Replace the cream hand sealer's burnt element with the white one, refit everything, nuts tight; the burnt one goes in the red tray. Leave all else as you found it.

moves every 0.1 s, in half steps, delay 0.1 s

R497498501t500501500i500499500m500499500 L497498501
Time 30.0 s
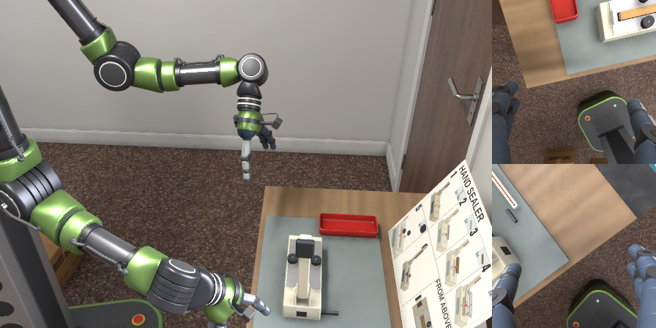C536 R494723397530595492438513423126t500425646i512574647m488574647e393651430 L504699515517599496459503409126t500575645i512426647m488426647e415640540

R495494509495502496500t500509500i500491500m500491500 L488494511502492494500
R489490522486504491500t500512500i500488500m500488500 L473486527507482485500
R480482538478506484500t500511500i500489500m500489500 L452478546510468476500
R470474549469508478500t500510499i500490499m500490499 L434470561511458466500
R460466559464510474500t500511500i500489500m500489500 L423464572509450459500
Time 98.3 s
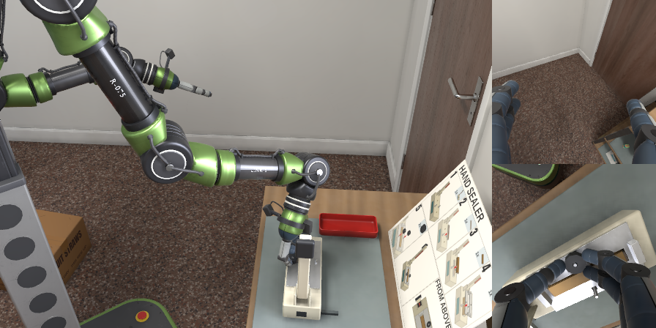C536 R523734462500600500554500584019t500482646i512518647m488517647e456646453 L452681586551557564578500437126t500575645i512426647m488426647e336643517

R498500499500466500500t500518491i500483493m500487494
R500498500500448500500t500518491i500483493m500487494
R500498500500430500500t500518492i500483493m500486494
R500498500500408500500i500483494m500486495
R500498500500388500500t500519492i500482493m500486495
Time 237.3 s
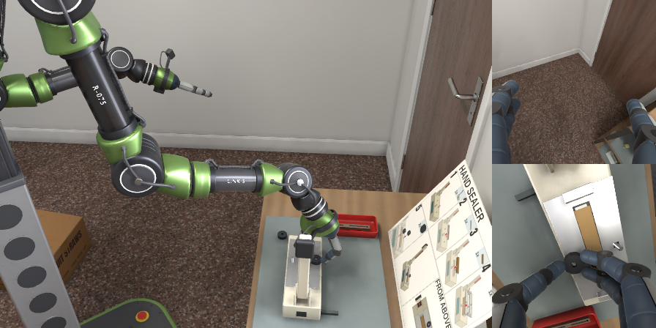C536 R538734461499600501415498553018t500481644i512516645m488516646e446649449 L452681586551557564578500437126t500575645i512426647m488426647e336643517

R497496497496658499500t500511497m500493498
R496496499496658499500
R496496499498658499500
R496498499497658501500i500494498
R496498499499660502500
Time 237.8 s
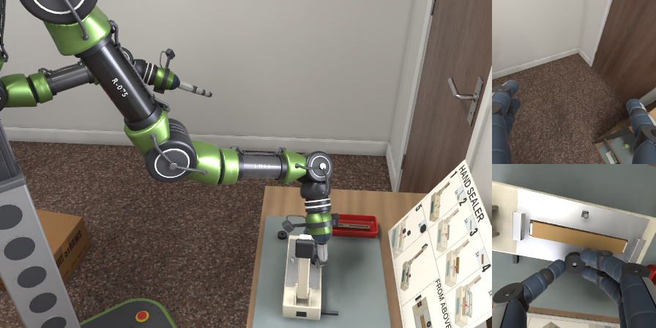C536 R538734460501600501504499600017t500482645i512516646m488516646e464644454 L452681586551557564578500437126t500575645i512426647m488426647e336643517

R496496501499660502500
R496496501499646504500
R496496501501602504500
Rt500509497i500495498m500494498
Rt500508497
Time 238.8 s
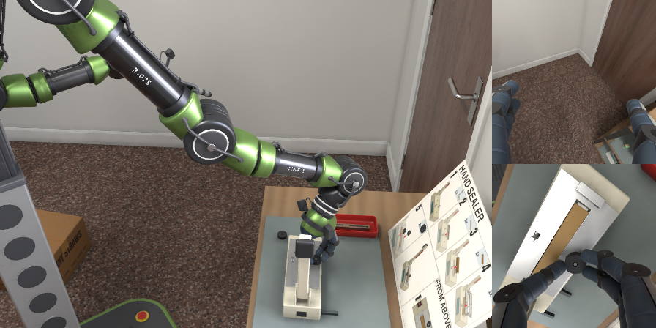C536 R537734460500600500586500552018t500482645i512517646m488517646e479636454 L452681586551557564578500437126t500575645i512426647m488426647e336643517

hold
R497498501500498500500t500505499i500496499m500496499
R497498501500494500500t500501500i500499500m500499500
R497498501500478500500t500499500i500501500m500501500
R498498499501436498500t500498500i500503500m500503500
R498498499501392498500
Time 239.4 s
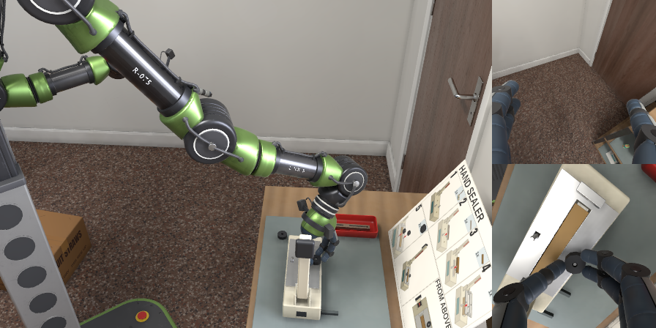C536 R537734460500600500583501556020t500480645i512517646m488517647e477636454 L452681586551557564578500437126t500575645i512426647m488426647e336643517

R498498499500360500500
R498498499498346499500
R498498499498342499500t500500499
R499498497498340499500
R499496497498340499500
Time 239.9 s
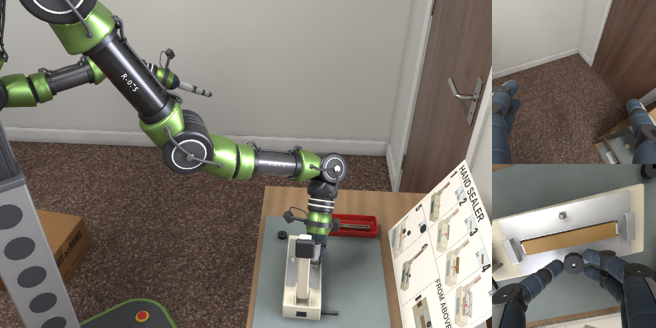C536 R537734460499600501504499600024t500478645i512519646m488519647e461645454 L452681586551557564578500437126t500575645i512426647m488426647e336643517

R499496497499340497500
R498498499499342497500
R498498499499348496500
R500498500499362496500t500501500
R500498500502378494500
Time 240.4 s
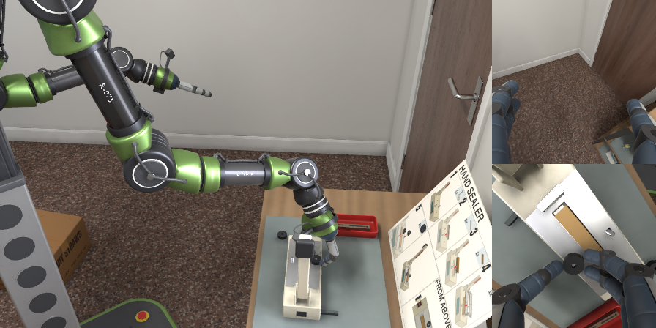C536 R537734461497600500415498552024t500478644i512519646m488519647e444650448 L452681586551557564578500437126t500575645i512426647m488426647e336643517

R503496499502394494500
R503496499501426496500
Rt500502500
hold
R498500499501494498500i500501500m500501500
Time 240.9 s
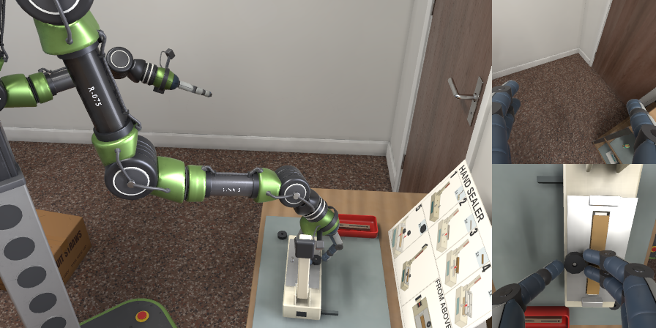C536 R538734461499600500400499498023t500479644i512519646m488519647e440650446 L452681586551557564578500437126t500575645i512426647m488426647e336644517

Rt500499500
hold
Rm500501500
Rt500502501i500497500m500496500
R499498497500502500500t500503501i500496500m500495500
R498498499500504500500t500503501
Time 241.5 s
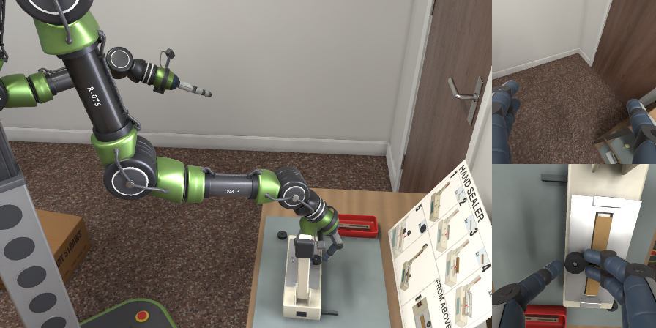C536 R538734461500600500400500496022t500480645i512519646m488519647e440651446 L452681586551557564578500437126t500575645i512426647m488426647e336644517

R498498499500510500500t500501500i500499500m500499500
R498498499500518500500t500505497i500497498m500496498
R496498499500546500500t500510496i500493498m500493497
R496498499500574500500t500511496i500492498m500492497
R496498499500600500500t500511496m500492497
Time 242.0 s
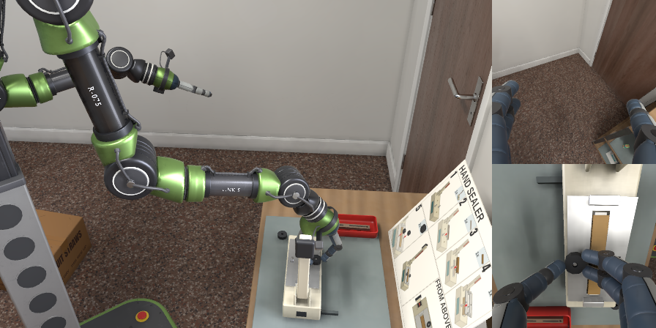C536 R538734461499600500401499511019t500481645i512517646m488517646e441650446 L452681586551557564578500437126t500575645i512426647m488426647e336644517

R497498497500624500500
R497498497498642499500i500494498
R497498497498654499500m500493498
R496498499496658499500
R496498499496660499500
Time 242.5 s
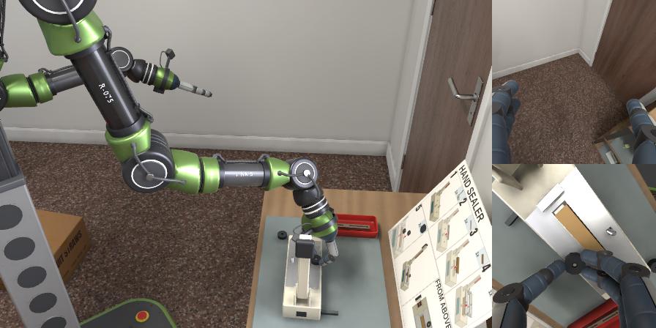C536 R538734460499600502444498583018t500481645i512516646m488516646e452648451 L452681586551557564578500437126t500575645i512426647m488426647e336643517

R496496499496660501500
R496496499497660501500
R496496499499658502500
R496496501499658502500
R496496501499644504500
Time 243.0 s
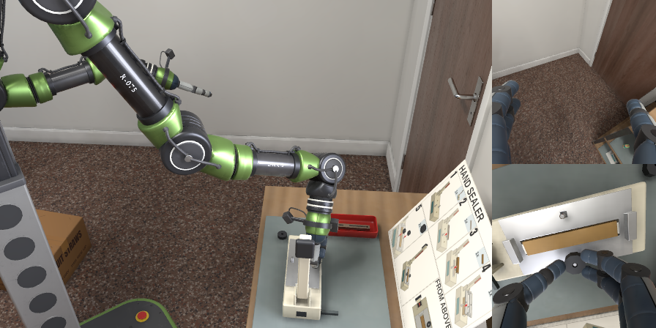C536 R537734460502600500545499589018t500481645i512516646m488516646e471640455 L452681586551557564578500437126t500575645i512426647m488426647e336643517

R496496501501602504500
R498496499501558504500
hold
hold
hold
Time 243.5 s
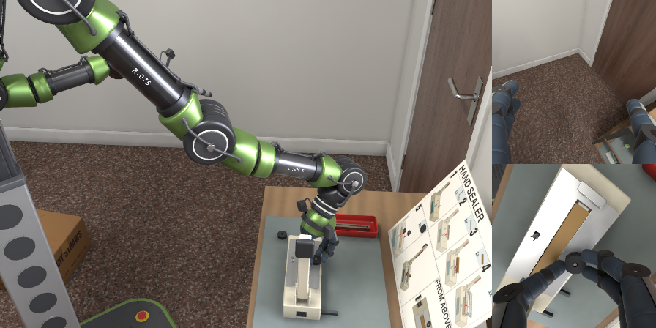C536 R537734460500600500585500552018t500482645i512517646m488516646e478636454 L452681586551557564578500437126t500575645i512426647m488426647e336643517

hold
R497498501500496500500t500507498i500495498m500495498
R497498501500484500500t500502500i500499500m500499500
R497498501501444498500t500499500i500501500m500501500
R498498499501400498500t500498500i500502500m500502500
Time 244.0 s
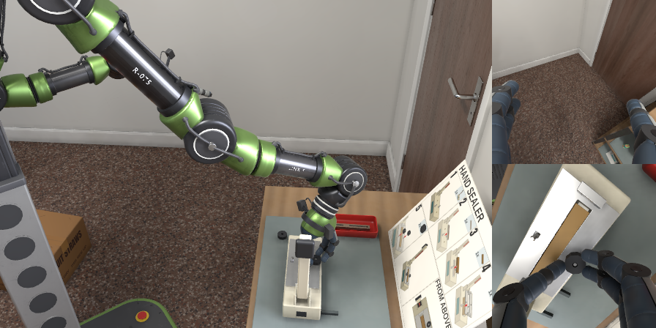C536 R537734460500600500581500559020t500480645i512518646m488517647e478636454 L452681586551557564578500437126t500575645i512426647m488426647e336643517

R498498499500366500500m500502500
R498498499498348499500
R498498499498342499500
R498498499498340499500
R498496499498340499500
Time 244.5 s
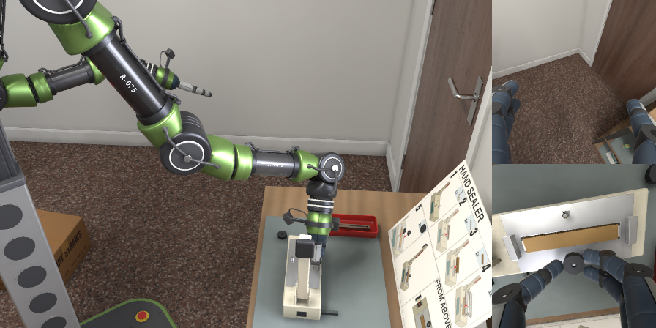C536 R538734460499600501497499600023t500478645i512519646m488519647e461645454 L452681586551557564578500437126t500575645i512426647m488426647e336643517

R499496497499340497500
R499498497499342497500
R499498497499346496500
R500498500499360496500t500501499
R500498500499374496500
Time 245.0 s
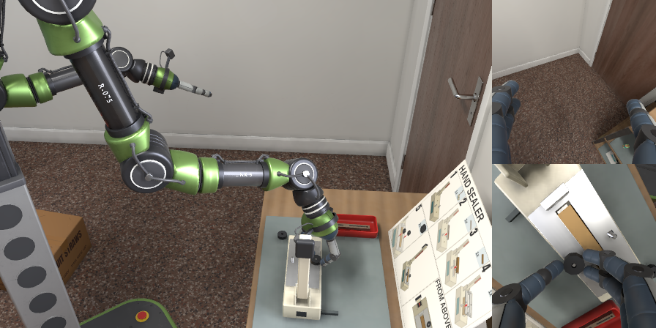C536 R537734460498600500412498547023t500479645i512519646m488519647e444650448 L452681586551557564578500437126t500575645i512426647m488426647e336643517

R500496500501390496500
R501496498501418496500
Rt500501500
R501498498501478496500
Ri500501500m500502500
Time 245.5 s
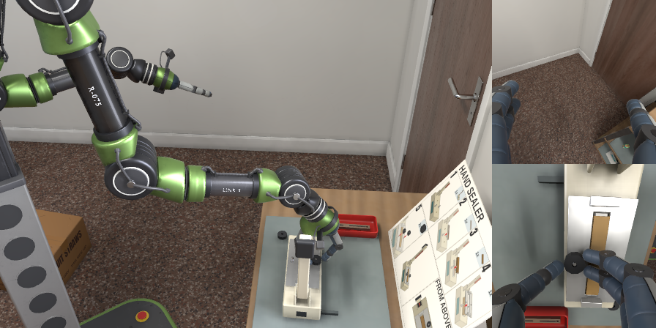C536 R538734461499600500400499497023t500479644i512519646m488519647e440650446 L452681586551557564578500437126t500575645i512426647m488426647e336644517

hold
Ri500501500m500502500
Rt500500501i500498500m500497500
R498498499500502500500t500503501i500496500m500495500
R498498499500504500500
R498498499500508500500t500502500i500499500m500499500
